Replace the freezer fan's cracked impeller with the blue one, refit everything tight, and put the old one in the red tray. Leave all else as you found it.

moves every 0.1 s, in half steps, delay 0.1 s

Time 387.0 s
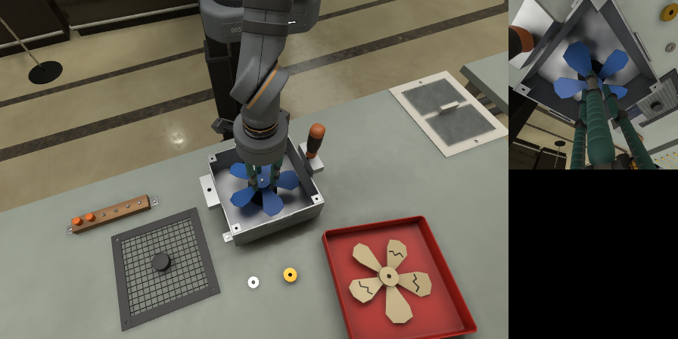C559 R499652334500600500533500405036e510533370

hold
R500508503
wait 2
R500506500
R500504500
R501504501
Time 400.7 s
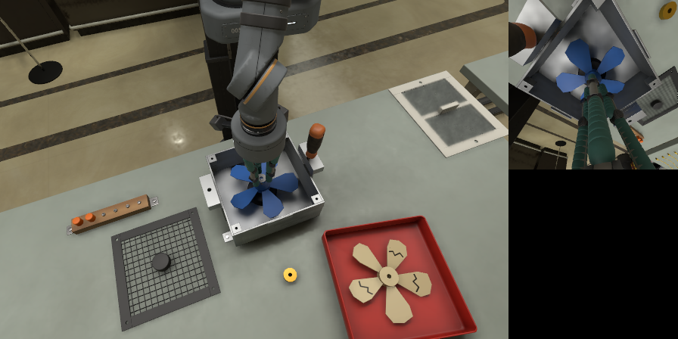C559 R499651334500600500532500405021e510534373

R500508500
hold
hold
R501506499
R503504497
R503502497
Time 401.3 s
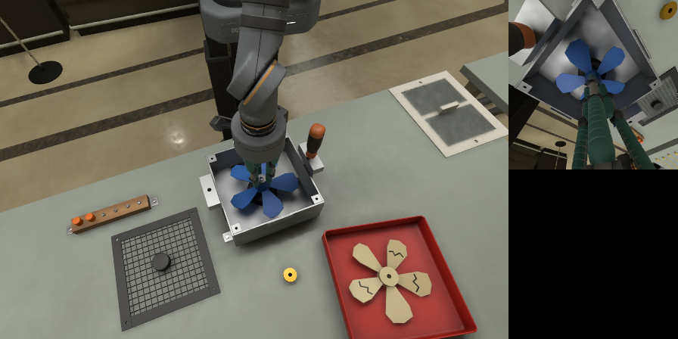C559 R499651334500600500532500405021e510534373

R503502500
R503500503
R502500504
R499500504
R499500504
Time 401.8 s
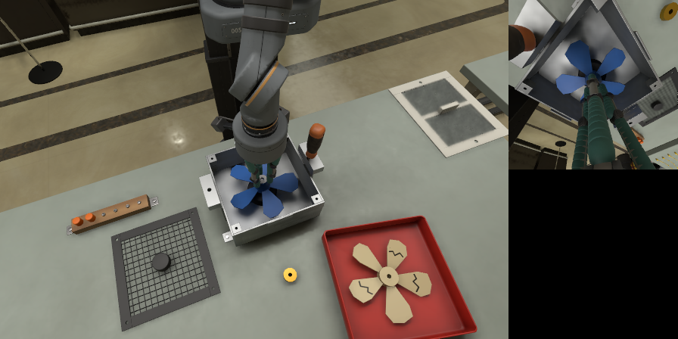C559 R499652334500600499532499405021e510534373

hold
R497500506
R496500504
R496500504
R494500503
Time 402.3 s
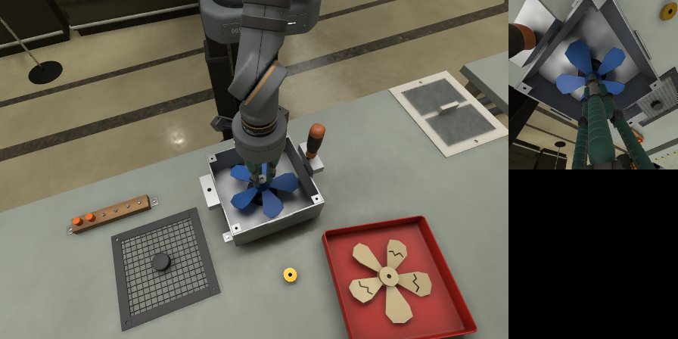C559 R499652334500600499532499405021e510534373

hold
R494500500
R496500499
hold
R497500497
R499500499
hold
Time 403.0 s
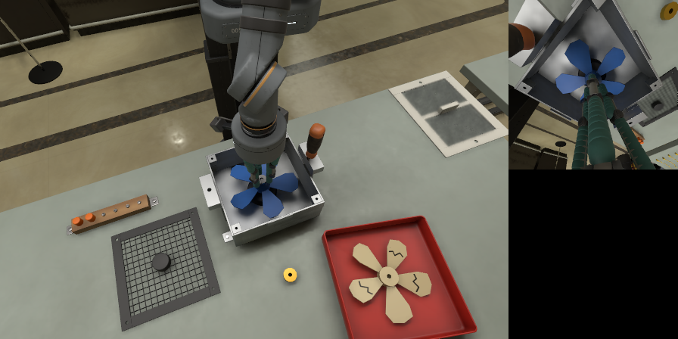C559 R499652334500600500532500405021e510534372

hold
R499500501
hold
R500504503
R499504501
R499502501
hold
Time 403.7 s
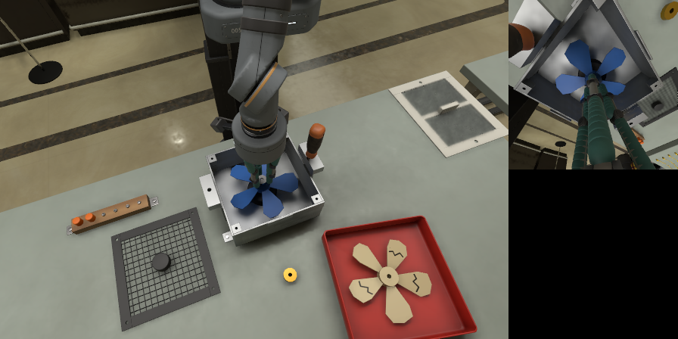C559 R499652334500600500532500405021e510535372

hold
R499502501
R499504501
R500510500
R500512500
R500510500
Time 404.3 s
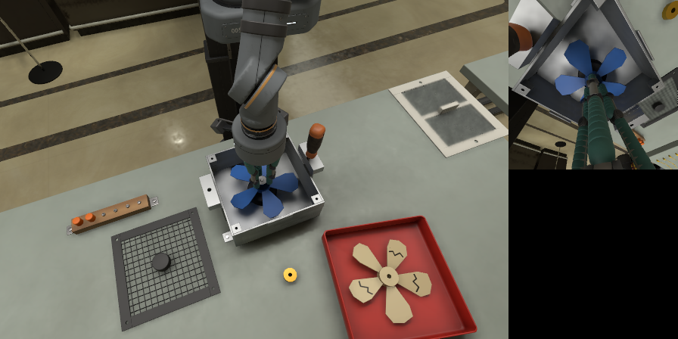C559 R499654334500600500532500405021e510536372

R500508500
hold
hold
hold
R500500500500500500514
hold
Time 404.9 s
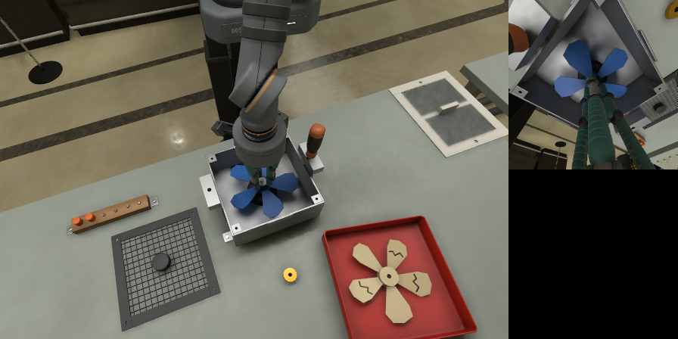C559 R499655334500600500532500405021e510536371

hold
hold
hold
hold
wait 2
R500486500500500500508
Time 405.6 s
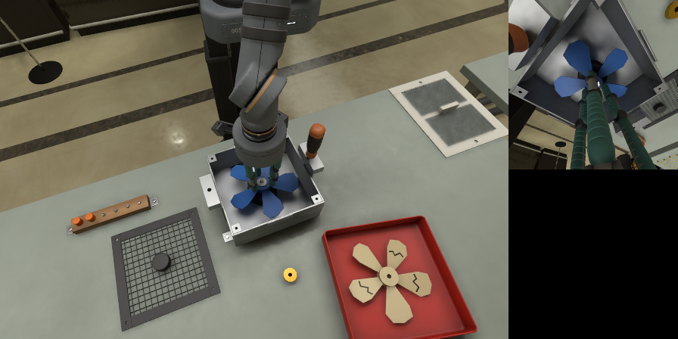C559 R499655334500600500532500405035e510536371

R500468500
R501440499
R501418493
R507412476500502500500
R513420452501504499500
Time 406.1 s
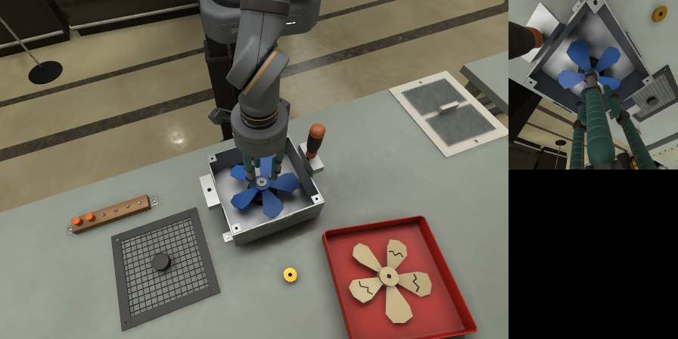C559 R499641333500600499532499405043e512527376

R521446420503504500500
R527474396503506500500
R533492385500506500500e510548421
R533500382499506499500e507558421
R534504383499508499500
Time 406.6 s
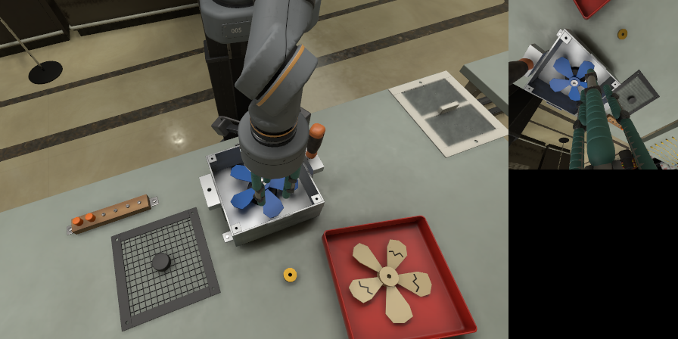C559 R506630309500600501527501404043e515534359

R531514383
R526536398497506500500
R521562420
R514584450
R509594473497502497500
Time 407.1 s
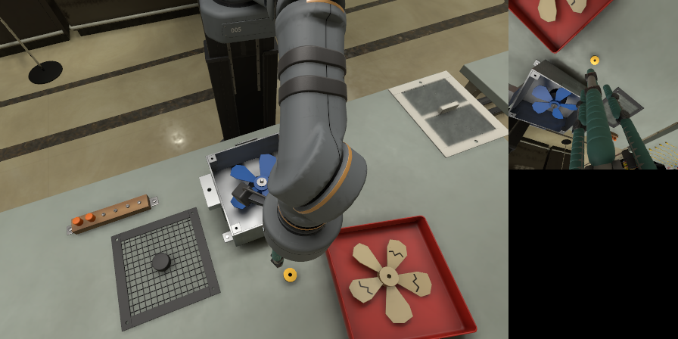C559 R512639284499600502523502403043e514553339

R504580487
R501554493
R501526499e503520503
R500510500
R500502500
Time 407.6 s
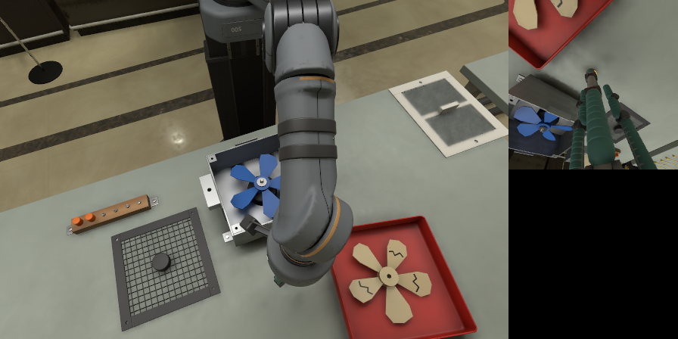C559 R513654281500600501522501402043e514562337

hold
hold
R500508500
R501518501
R501532501
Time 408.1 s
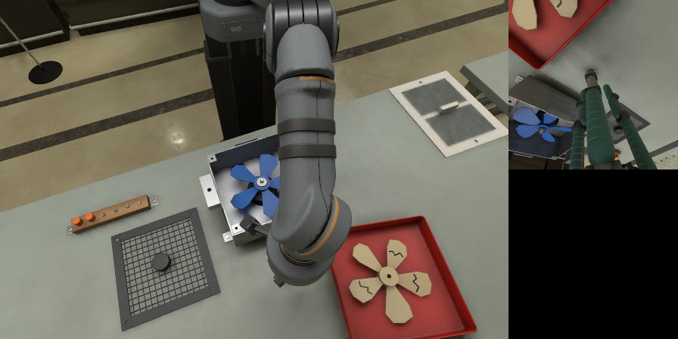C559 R513656281500600501522500402043e514563337

R501540501499500501500
R500542503
R500538500
R500534500
R500528500
